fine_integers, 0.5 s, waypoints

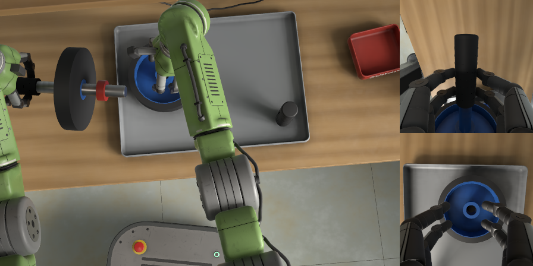R 566 40 91, -10 24 -97, 97 23 -4, 53, tips 18 -34 146, 18 34 146, -18 34 146, -18 -34 146. L 485 317 190, 0 -2 -100, 100 0 0, 28, tips 19 21 146, 18 -23 146, -18 -23 146, -18 21 145. Camera 237 -100 1284, 16 3 -99, 9 -100 -2
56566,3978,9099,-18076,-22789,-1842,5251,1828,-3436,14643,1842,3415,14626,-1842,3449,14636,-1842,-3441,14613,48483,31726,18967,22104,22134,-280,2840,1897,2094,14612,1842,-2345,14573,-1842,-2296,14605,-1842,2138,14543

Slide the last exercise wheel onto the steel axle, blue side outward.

57365,3828,6819,-18057,-25676,-80,5264,1820,-3467,14606,1842,3443,14630,-1842,3439,14642,-1842,-3430,14619,48448,31713,19096,22051,22081,-381,1336,1915,-1303,12982,1842,2744,11185,-1842,2789,11306,-1842,-2662,10853
